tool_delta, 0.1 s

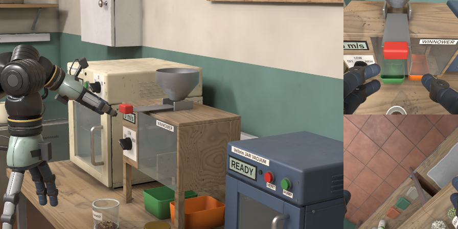R -256 384 980, 0 100 0, 26 0 96, 126, tips 0 -75 146, 12 74 147, -12 74 147. L -169 287 1452, 74 55 39, 46 2 -89, 53, tips 0 36 146, 12 -34 147, -12 -34 147. Camera 1465, 0 20 98, 100 0 0

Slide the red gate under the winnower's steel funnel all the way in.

R500500500 L505495502501505497501t500501500i500499500m500499500
